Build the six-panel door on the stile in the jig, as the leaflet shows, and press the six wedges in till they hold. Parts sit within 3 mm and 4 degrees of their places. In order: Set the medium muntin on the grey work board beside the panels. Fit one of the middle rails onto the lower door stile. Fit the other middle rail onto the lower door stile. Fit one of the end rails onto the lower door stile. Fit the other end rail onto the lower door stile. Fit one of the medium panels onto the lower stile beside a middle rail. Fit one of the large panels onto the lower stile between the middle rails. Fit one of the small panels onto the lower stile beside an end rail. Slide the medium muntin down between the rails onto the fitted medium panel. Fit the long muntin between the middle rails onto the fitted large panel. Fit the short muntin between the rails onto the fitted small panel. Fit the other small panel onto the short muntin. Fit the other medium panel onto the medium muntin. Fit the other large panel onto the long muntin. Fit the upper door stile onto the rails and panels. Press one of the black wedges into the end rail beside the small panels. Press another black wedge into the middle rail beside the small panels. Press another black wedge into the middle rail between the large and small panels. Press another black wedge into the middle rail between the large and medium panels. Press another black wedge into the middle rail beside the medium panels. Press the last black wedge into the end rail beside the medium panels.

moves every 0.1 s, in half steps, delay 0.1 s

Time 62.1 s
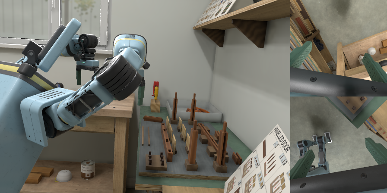C511 R489556506500600500581500441110e485523432 L434555578499600500419500559110e366521606

hold
R500496500 L500496500e505504502
R499484498e495482498 L499482498e512510508
R499468498e492464497 L499468498e515504507
R498456501502500499500e489452498 L498456501e514492503
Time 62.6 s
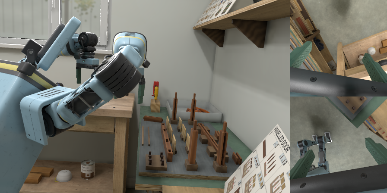C511 R489553505500600500581500441110e484521431 L434552578500600500419500559110e368522607

R498446501e487446499 L498446501502500499500e514484497
R499452498e491450499 L500452500e511480496
R502458499e494454500 L500458500e507476497
R503460501e494456500 L500462500e505474496
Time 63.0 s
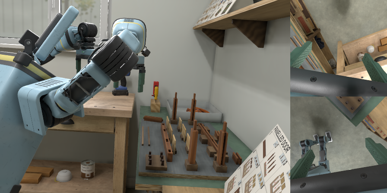C511 R488542505500600501581501441110e482510431 L434541578500600501419500559110e371519607

R500462500e494458500 L500464500e505474496
R498462501e496458500 L500462500e505472496
R500460500e496456500 L500460500e502468495
R500460500e496454500 L501460502e500464494
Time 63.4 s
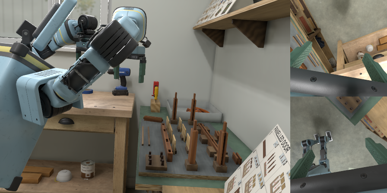C511 R488533505500600501581500441110e481500431 L434532578500600501419499559110e372513606

R501468502e497456499 L503468501e499466496
R501482502498500501500e500466500 L503482501498500501500e497474499
R501496502 L501498502
hold
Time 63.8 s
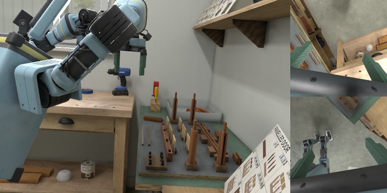C511 R488527505500600500581500441110e480491431 L434527578500600500419500559110e371506605

L500500500
hold
hold
B501500499
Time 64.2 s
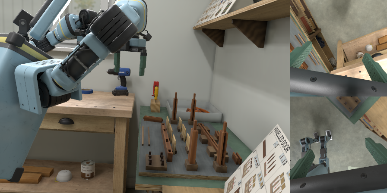C511 R489528506500600500581500441110e480491431 L434527578500600500419500559110e371506605

R502500499 B506502493
B513505484
B522508474
B530510466
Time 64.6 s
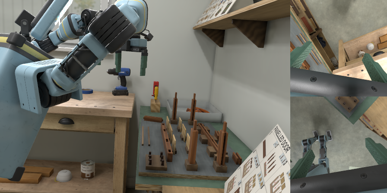C511 R490528505500600501579500438110e479491431 L438527579500600500421499562110e375506608

B537512458
B543514450
R501500502 B549515443
B555516437
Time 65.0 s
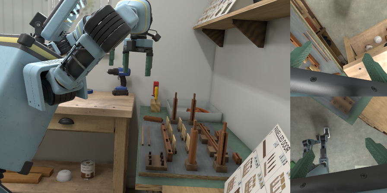C511 R496528505500600501569500428110e476491433 L455527586500600500431499572110e394506621

B559517432
B562518428
B564519426
B565519424
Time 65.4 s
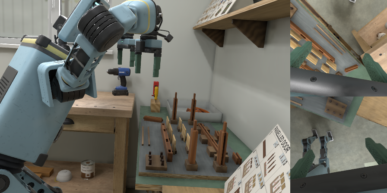C511 R506528503500600500552500415110e471491436 L484527591500600500447500585110e430506638

B566519423
B566519424
L501500497 B564518426
B561518429
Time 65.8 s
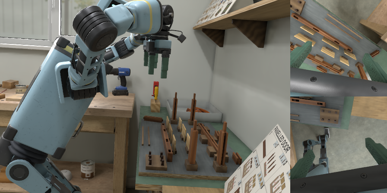C511 R516528498500600500531500405110e466491441 L515527589500600500469500595110e473506647

B557517434
B553516439
B548514445
B542513451
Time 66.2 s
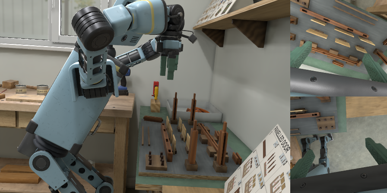C511 R524528492500600500512500401110e463491447 L540527581500600500488500599110e512506646

B534511459
B527509468
B520507477
B512505486
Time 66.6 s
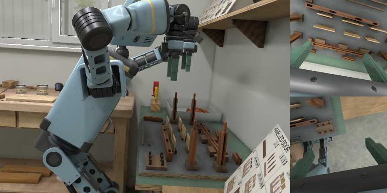C511 R527528487500600500500500400110e462491450 L554527574500600500500500600110e537506641

hold
hold
hold
hold
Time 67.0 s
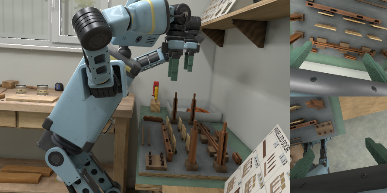C511 R527527487500600500498500400110e462491451 L555527573500600500502500600110e541506640

hold
hold
hold
hold
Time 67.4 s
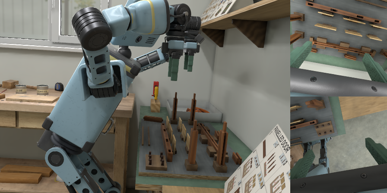C511 R528528487500600500498500400110e462491451 L556527573500600500501500600110e541506640

hold
R500500496502500499500
R501502491504500499500
R503502484506500498500e490512491
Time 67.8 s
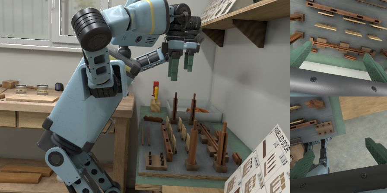C511 R528528486501600501498501400110e462491451 L556527573500600500502500600110e541506640

R502504478507500495500e487518488
R503506473509498495500e485526482
R505508468511498494500e486532480
R507512463512498493500e485538478
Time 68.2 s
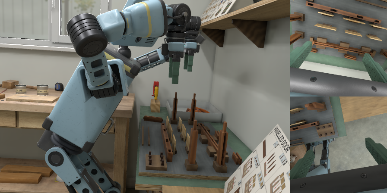C511 R528529481504600507499507400110e459496448 L556527573500600500502500600110e541506640

R507518461514496492500e486546475
R509522460516494492500e488552475
R513528461518492491500e493556475
R516534464518490491500e499562475
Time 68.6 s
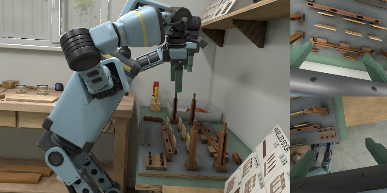C511 R530533472509598519504519402110e456506442 L556527573500600500502500600110e541506640

R520538467516488492500e506564476
R524544472516484492500e513568478
R531550480517482489500e518572480
R537552490517478489500e530570484
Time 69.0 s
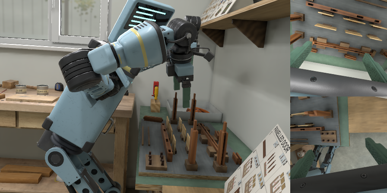C511 R535542466513593534516532407110e457521437 L556527573500600500502500600110e541506640

R541554502514474491500e543568488
R547554512512472491500e551564494
R553554523509470490500e559562499
R555550533507468489500e567556502
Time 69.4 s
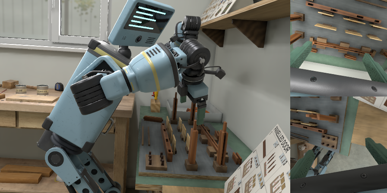C511 R545554467512588546537540416110e466536434 L556527573500600500502500600110e541506640

R559546542505466490500e569540508
R560540550500462489500e576524514
R560534557496460489500e582516520
R559528561494460489500e585510526
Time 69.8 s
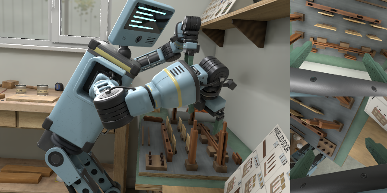C511 R558564477505586551562537431110e482545436 L556527573500600501502499600110e541506640

R556522562491460488500e577502529
R551514562487460488500e574490532
R546508560485462489500e571480535
R543504557483464489500e565470535
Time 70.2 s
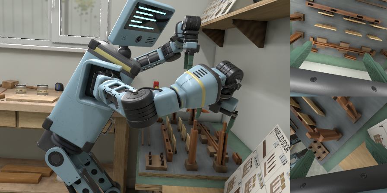C511 R570568490497590544583526451110e500545442 L556527573500600501502499600110e541506640

R540500549481466488500e558468536
R536496544479468489500e555464539
R534492539479470491500e546460538
R529490532479472491500e539458536
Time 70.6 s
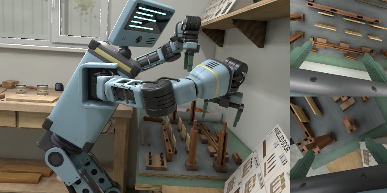C511 R578568501495596528595514472110e514538451 L556527573500600500502500600110e541506640

R527490526479474491500e534458534
R525486521479478491500e525458533
R521486516480482493500e522464530
R518486513483484494500e519470527
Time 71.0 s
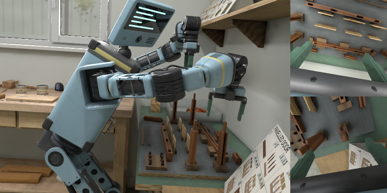C511 R584565506497599512599504489110e522529459 L556527573500600501501499600110e541506640

R514490508485488495500e512474521
R510490505490492495500e508482514
R508492503492494497500e507484512
R505494502495496498500
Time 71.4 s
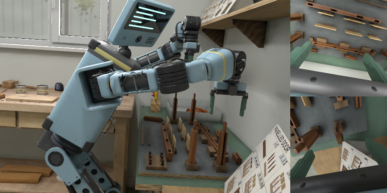C511 R587563508500600502600500497110e525524463 L556527573500600500502500600110e541506640

hold
hold
hold
R498502501500498500460 L503488503500496500460e492482501
R499506503498498501460 L508478505500492500460e484468504
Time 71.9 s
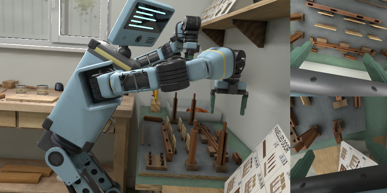C511 R588562508501600500600499498110e525522464 L556527573500600500502500600110e541506640

R499524503498500501460 L512488508500488500460e485470510
R499544503500500500460 L517512511500482500460e489480517
R500558500500500500461 L533540520500474500468e492488531
R502556499 L547562527500468500500e501506538
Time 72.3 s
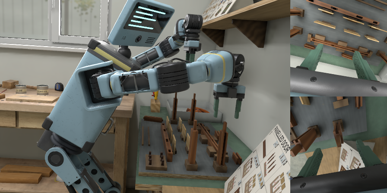C511 R587568509500600499600500499066e525524464 L558526575500600501492499600057e538500643

R501546502 L551572534500464500500
R501532502 L554574535500464500500
R500516500 L554574535499464498500
L553574533499462498500
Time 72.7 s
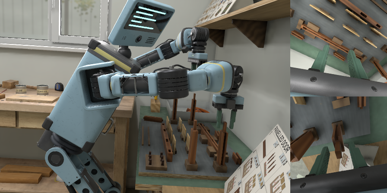C511 R587578509500600499600500499042e525529463 L569541582499600501466499594040e540505650

L551576534500462500500
L554576535500464500500
R500500500 L554574535500464500500
L553574533500462500500
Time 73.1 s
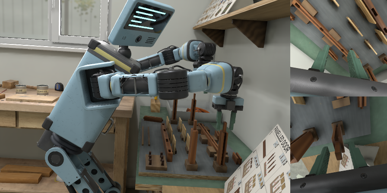C511 R587578509500600499600500499042e525529463 L581557590500600501441499581040e543513655

L553574533499464498500
L553576533499464498500e507532508
L553574533500464500500e509538501
Re500502500 L551574534500464500500e510548498
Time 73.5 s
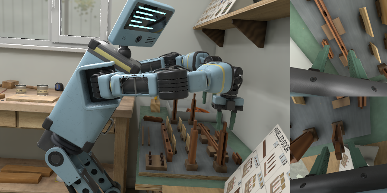C511 R587578509500600499600500499042e525529463 L593574597500600500421499561040e545522658

L551576534500462500500
L554574535499462498500
L553574533499464498500
L548574531502464499500
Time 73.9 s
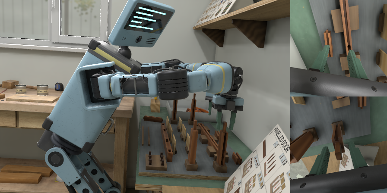C511 R587578509500600499600500499042e525529463 L604591605499600500407499536040e548532656

L539570524502470499500
L527564515499478498500
L514554508499488498500
L505542502500494500500
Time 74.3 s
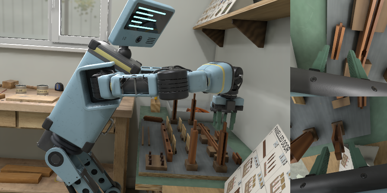C511 R587578509500600499600500499042e525529463 L613606610499600501401499514040e549542651

L500522500
L500506500
hold
hold
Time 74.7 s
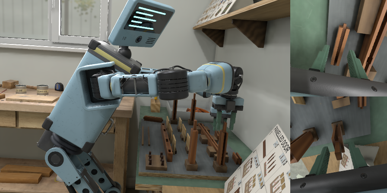C511 R587578509500600499600500499042e525529463 L614612611499600501401499511040e549545650

L498516501
L498532501
L498536501
L500530500501502497460
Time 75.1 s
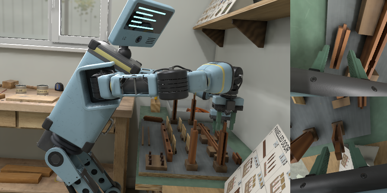C511 R587578509500600499600500499042e525529463 L613616611499600501401499511040e549547650

L498520501
L500508500500500500500
hold
hold
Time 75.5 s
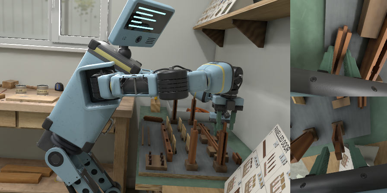C511 R587578509500600499600500499042e525529463 L613620611500600501401500512021e549549649

L500502500
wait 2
L500498500
L500482500
L499462498
L488444492
